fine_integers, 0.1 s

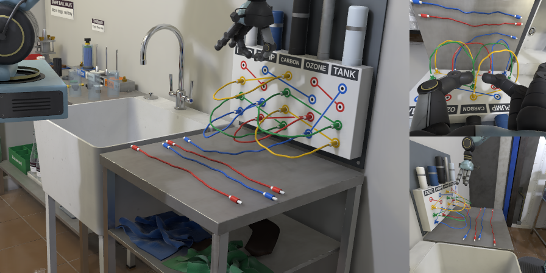R 766 86 1180, 6 11 -99, -30 95 9, 16, tips 0 -21 158, 30 125 157, 0 19 160, -30 124 157. Base. Camera -33 -1335 1436, 40 87 -30, 91 -40 5
76641,8626,117985,-4564,30234,1512,1584,0,-2061,15784,3034,12493,15682,0,1853,16012,-3034,12428,15719,0,0,0

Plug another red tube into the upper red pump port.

71413,5382,116168,-2685,30654,1210,1573,0,-2126,15748,3034,12491,15696,0,1823,15996,-3034,12435,15711,20,0,3
